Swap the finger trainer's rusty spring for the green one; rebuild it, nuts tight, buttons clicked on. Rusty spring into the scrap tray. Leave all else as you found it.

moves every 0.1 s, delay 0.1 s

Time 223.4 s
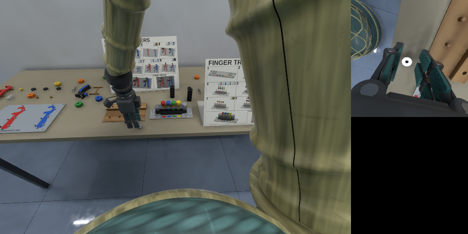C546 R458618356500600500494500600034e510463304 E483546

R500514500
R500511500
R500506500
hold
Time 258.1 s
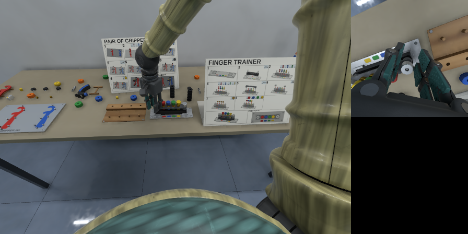C546 R480608375500600500417500556031e551466325 E483546

hold
R500499500500501500482
R499499500500503500500
R498499501500508500500
R498499502500514500500
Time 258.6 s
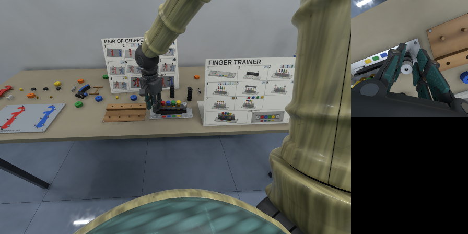C546 R480608375500600500420500561024e549465324 E483546

R498499502500517500500
R498499502500518500500e486497493
R498499502500518500500
R498500502500518499500
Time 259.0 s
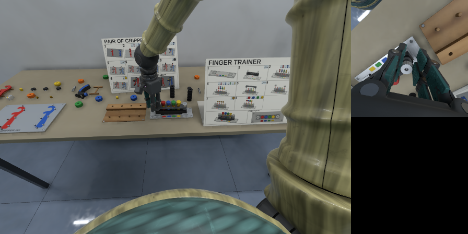C546 R479608376500600500442500582024e543464321 E483546

R498500502500519499500e484498492
R498499503500519500500
R498499503500518500500
R498499503501518500500
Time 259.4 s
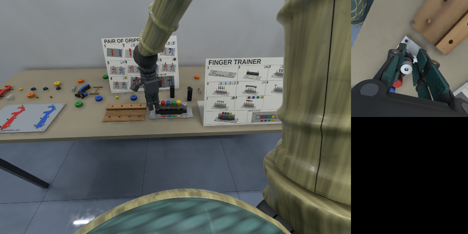C546 R478608378500600499468501595024e536463317 E483546

R499499503501519500500
R499499503500518500500e487499494
R499499504500518500500
R499499504500518500500
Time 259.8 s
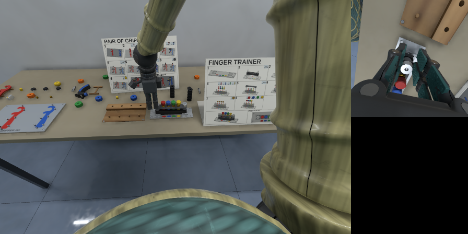C546 R478608379500600499496501600024e530463314 E483546

R499499503501518500500
R500499503501518500500e486499492
R500499503501519500500
R500499503500519500500
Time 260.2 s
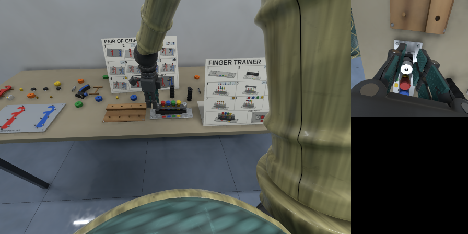C546 R478608381500600499525501597024e524462311 E483546

R500499503500518500500
R500499503501518500500e487501492
R501499503501519500500
R501499503500518500500
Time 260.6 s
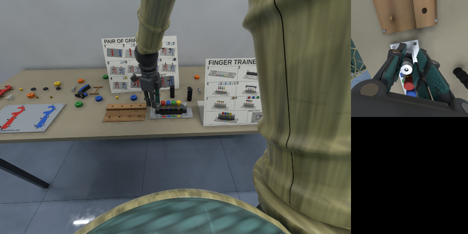C546 R479608382499600500551501586024e519463308 E483546

R501499502500513499500
R501500501500509499500
R500500499500497500500
hold
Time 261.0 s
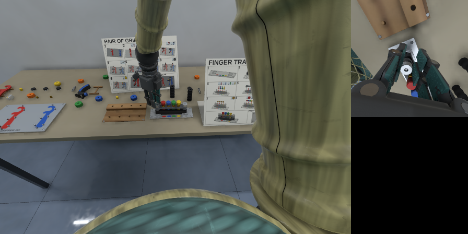C546 R479608382500600500556501583023e516463307 E483546

hold
hold
hold
R501499502501507500500
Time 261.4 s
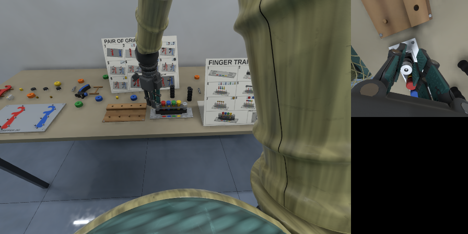C546 R479608382500600499555501584023e516463307 E483546

R502498503501514500500
R502498502501517500500
R502498502500516500500
R501499501500510500500
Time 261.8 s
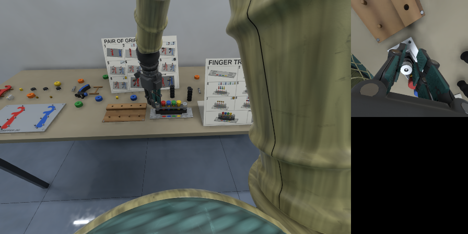C546 R480607383499600500572501570023e512463305 E483546

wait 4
R500499500
hold
hold
R501499500500501499510
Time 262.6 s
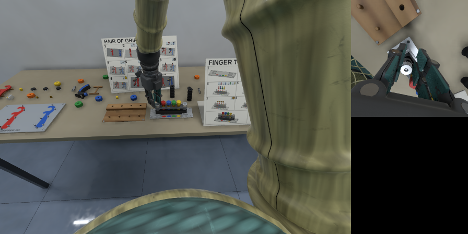C546 R480608383499600500574501568023e511463304 E483546

R501499500500501499509e501499500
R500499500e503499500
Re501500500
hold
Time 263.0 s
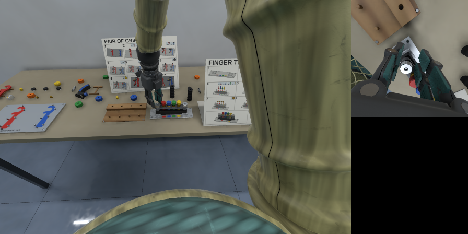C546 R480607384500600500574500567032e511463305 E483546

hold
R500494500
R500487499
R500475498
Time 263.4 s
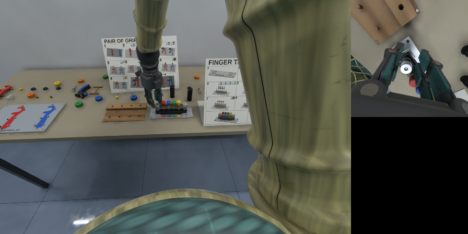C546 R480605384500600500574500567032e512462303 E483546

R500466495
R501463487
R501465478500500500540e513483467
R501468474500500500540e514484466
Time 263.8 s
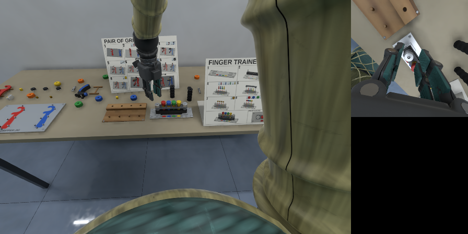C546 R480591379500600500574500567032e516456290 E483546

R502472475500500500540e511487467
R501480481499500500540e507491475
R500488488499500500540
R500495495499500500525
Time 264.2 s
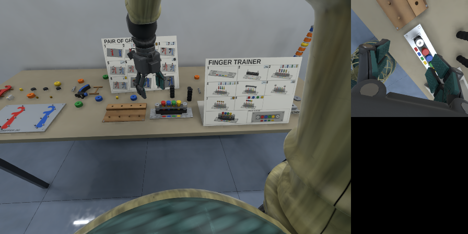C546 R481580370500600501574500567090e519452279 E483546

hold
hold
hold
hold
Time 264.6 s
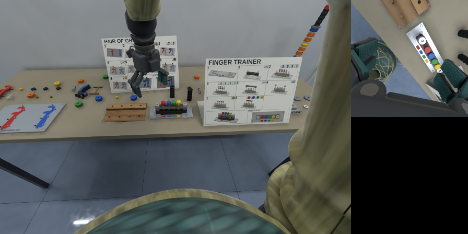C546 R481579369500600500574500567112e520452279 E483546

hold
hold
hold
hold
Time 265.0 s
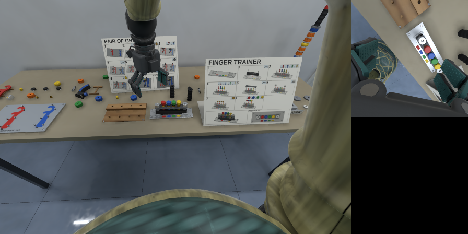C546 R481580369500600500574500567112e520452279 E483546

hold
hold
hold
hold
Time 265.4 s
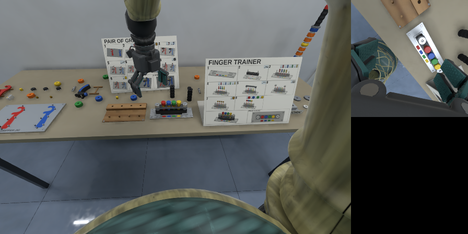C546 R481580369500600500574500567112e520452279 E483546

done
